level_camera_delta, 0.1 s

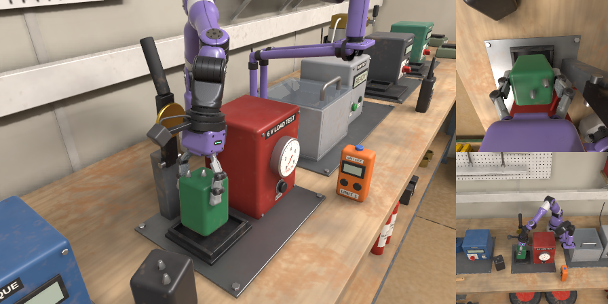R -66 326 461, -15 97 -19, -78 0 63, 66. Camera 1287, -2 48 88, 100 4 0

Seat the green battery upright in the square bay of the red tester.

R501503502508500494490
